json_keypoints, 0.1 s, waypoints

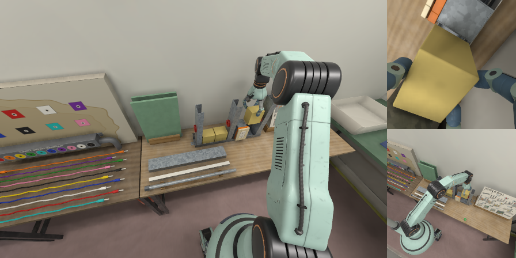R 567 -272 222, -4 -10 -99, 100 2 -4, 60, tips 0 -54 146, 24 18 145, -25 17 145. Base. Head -12 50. Camera 45 194 759, 63 -13 -77, -21 -98 0
{"arm": {"points": [571.1, -259.5, 341.7, 526.8, -272.4, 223.9, 606.6, -271.2, 220.9], "thumb": [0.0, -53.9, 146.3], "index": [24.0, 17.5, 145.3], "middle": [-24.8, 17.4, 145.5]}, "base": [0.0, 0.0, 0.000], "head": [-0.208, 0.874]}

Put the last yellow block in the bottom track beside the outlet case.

{"arm": {"points": [568.1, -260.7, 284.4, 534.4, -275.3, 165.6, 599.6, -270.3, 164.5], "thumb": [0.0, -42.0, 145.6], "index": [19.1, 11.0, 143.4], "middle": [-19.8, 11.0, 143.5]}, "base": [-0.4, -0.1, 0.000], "head": [-0.198, 0.875]}
